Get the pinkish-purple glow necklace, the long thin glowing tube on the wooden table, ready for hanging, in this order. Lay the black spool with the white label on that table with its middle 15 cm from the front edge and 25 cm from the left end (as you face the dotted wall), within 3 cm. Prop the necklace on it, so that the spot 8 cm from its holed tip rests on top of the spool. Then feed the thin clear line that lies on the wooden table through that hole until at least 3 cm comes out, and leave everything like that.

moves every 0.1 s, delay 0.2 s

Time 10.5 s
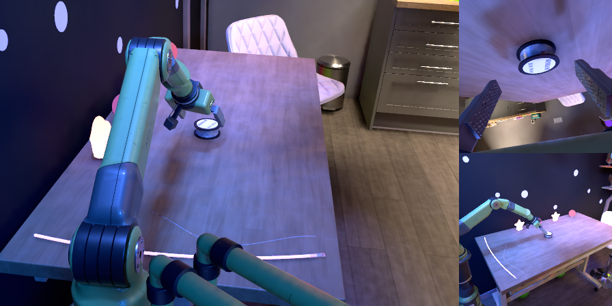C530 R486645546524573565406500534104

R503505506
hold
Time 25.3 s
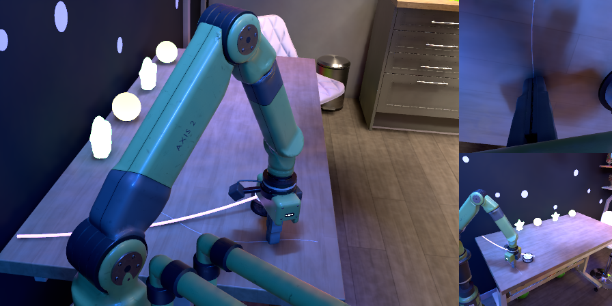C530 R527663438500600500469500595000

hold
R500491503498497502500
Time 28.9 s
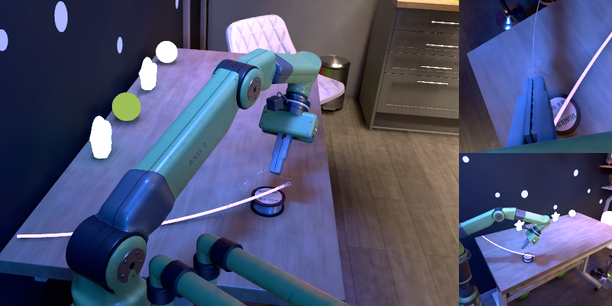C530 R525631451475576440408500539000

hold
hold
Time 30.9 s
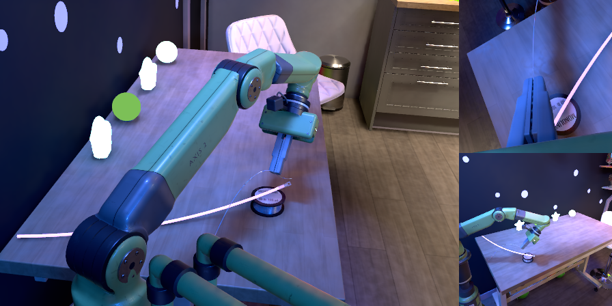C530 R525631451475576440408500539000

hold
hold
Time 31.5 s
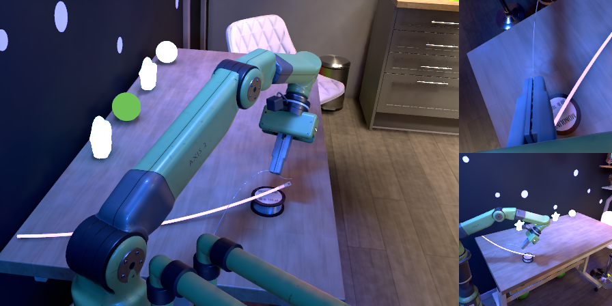C530 R525632451475576440408500539000

R499509504
R500505503
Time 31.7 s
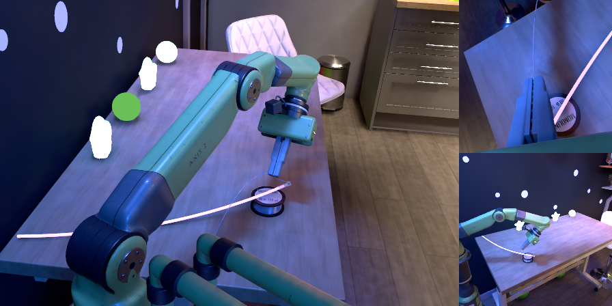C530 R525635452475576440408500539000

hold
hold
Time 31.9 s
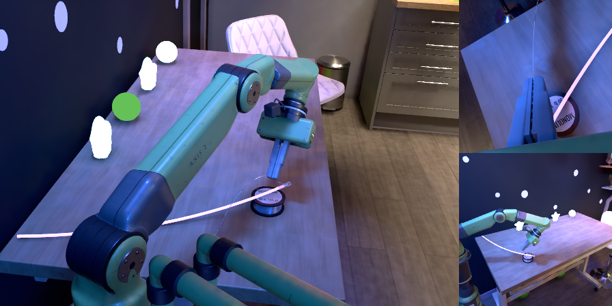C530 R525636453475576440408500539000

hold
hold
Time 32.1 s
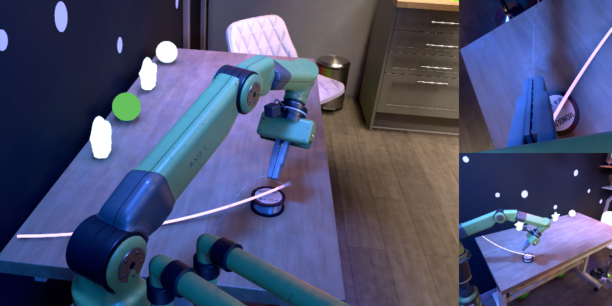C530 R525636453475576440408500539000

R500502502
R500503505
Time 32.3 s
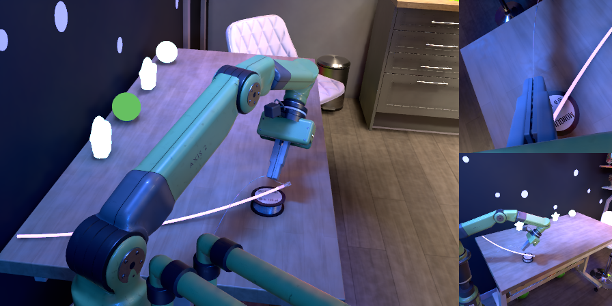C530 R525636453475576440408500539000

R500504506
R501504506
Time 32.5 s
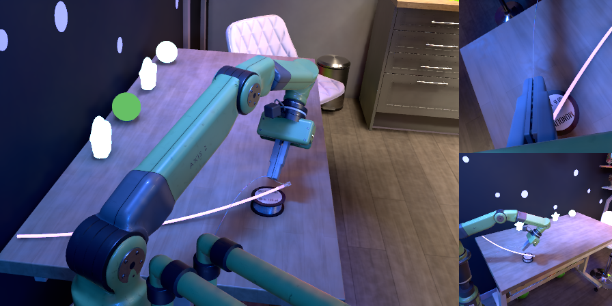C530 R525636453475576440408500539000

R503505506
R504505506
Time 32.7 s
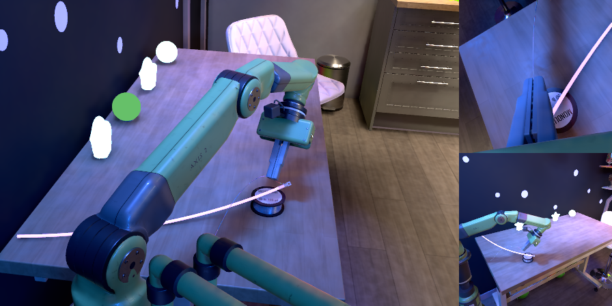C530 R525637455475576440408500539000

R503504504
hold
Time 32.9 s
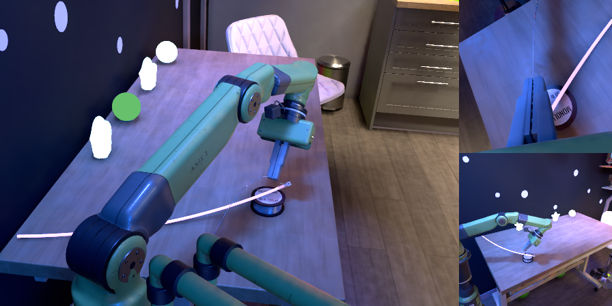C530 R526638456475576440408500539000

hold
hold
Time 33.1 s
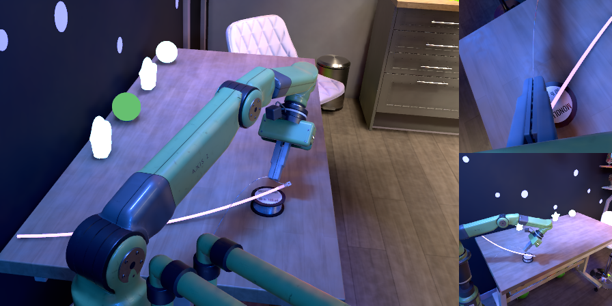C530 R526639457475576440408500539000

R502502501502501499500
R503505504505503497500
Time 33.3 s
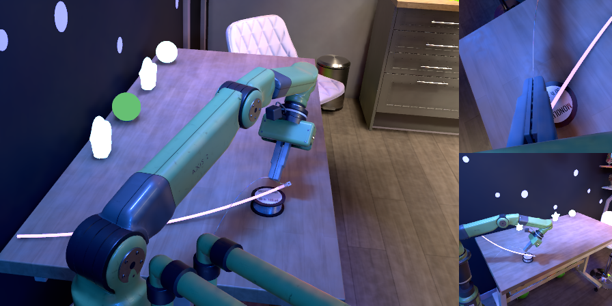C530 R526639457475576440408500539000

R504507506507504496500
R504508506507504496500
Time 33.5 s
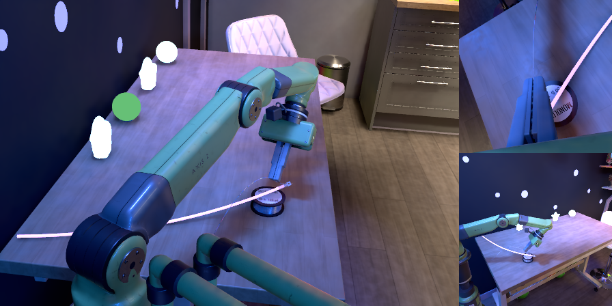C530 R526639457475577441408500540000

R505508506507504496500
R505507507508504496500
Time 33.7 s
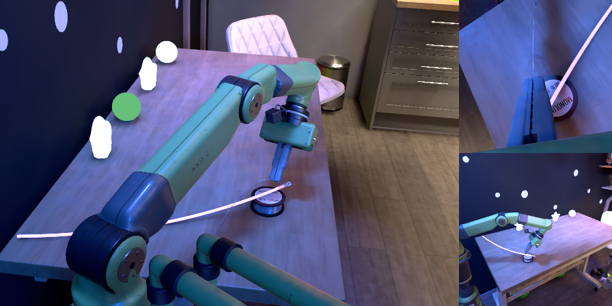C530 R527641458476581447410501543000

R505506507508504496500
R504506506508504496500
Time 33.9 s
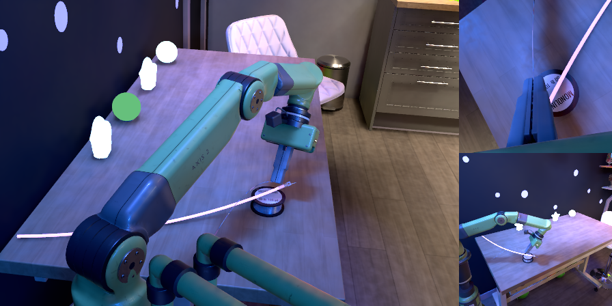C530 R528643460476585452411501546000

R505506506508504495500
R505506507508504495500
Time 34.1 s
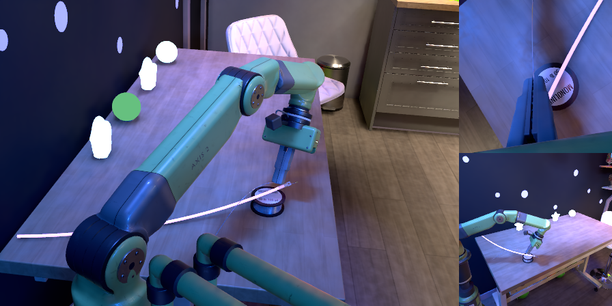C530 R529644461477588458412501548000

R505506507507504496500
R505505507507504496500
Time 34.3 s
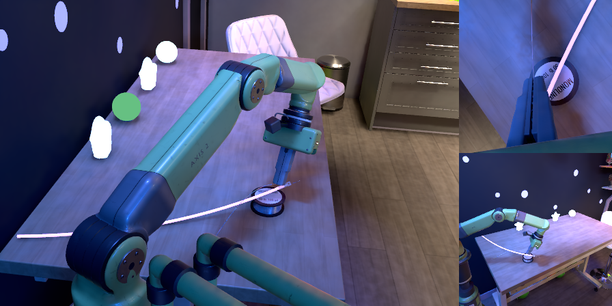C530 R530646462479591463414501551000

R505504506507504496500
R504503506506503497500
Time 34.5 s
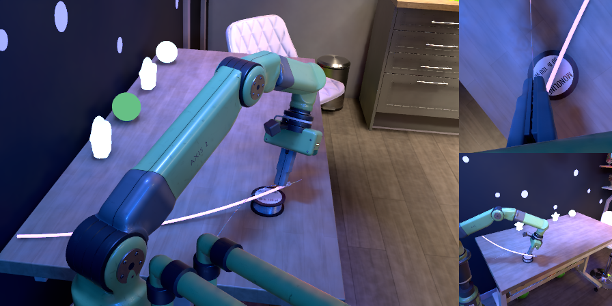C530 R531647464481593468416501554000

R503502504504502498500
hold
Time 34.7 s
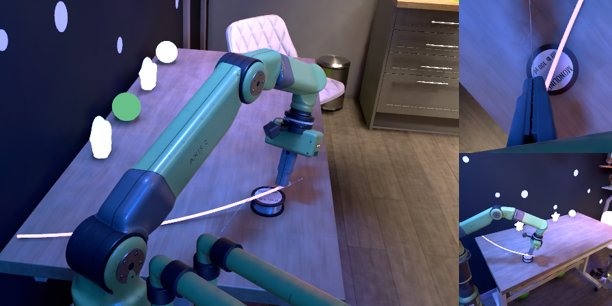C530 R532647465482595473417500556000

R500500500
hold
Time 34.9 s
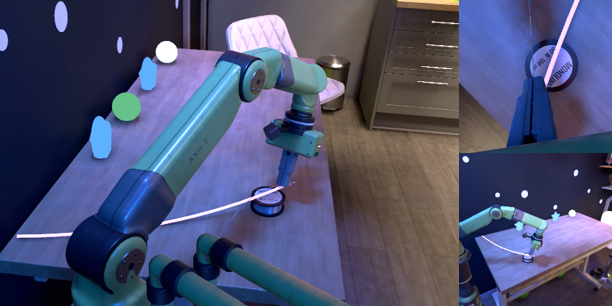C530 R532648466483595475417500556000

hold
hold
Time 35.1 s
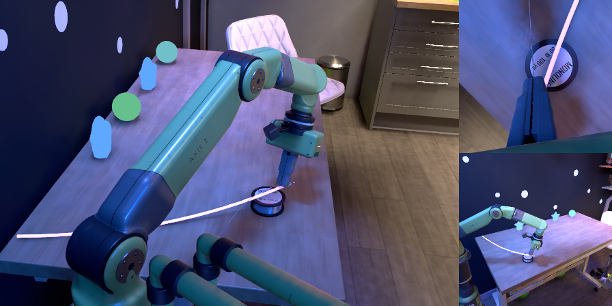C530 R532648466483595475417500556000

R500500500500500500513
hold
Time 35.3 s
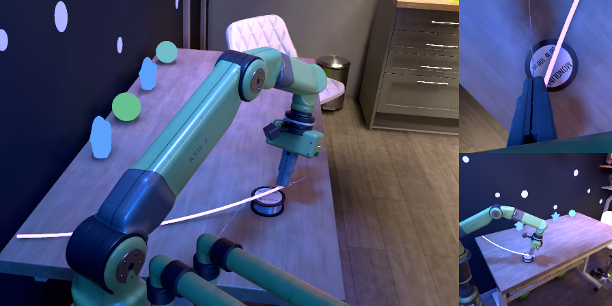C530 R532648466483595475417500556000

hold
hold
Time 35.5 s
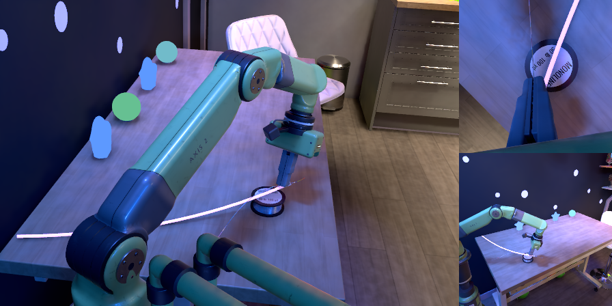C530 R532648466483595475417500556002

hold
hold
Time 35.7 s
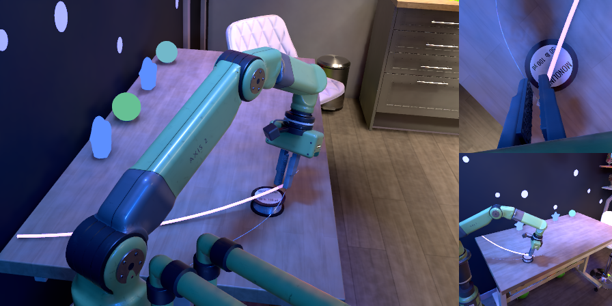C530 R532648466483595475417500556013

R500494499500500500505
R501484499
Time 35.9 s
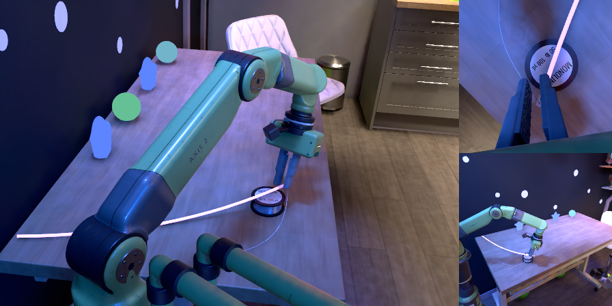C530 R532648466483595475417500556013

R504474496502501498512
R507467491506503495500
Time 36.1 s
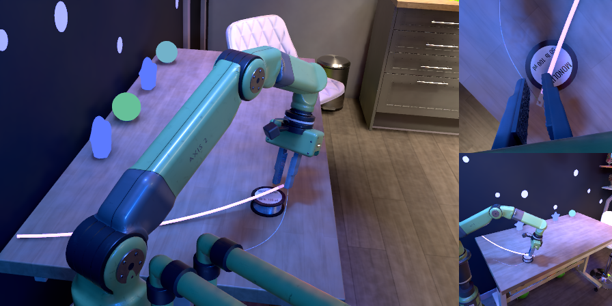C530 R532645465483595475417500556018

R511464486510505493516
R512466484511506492500
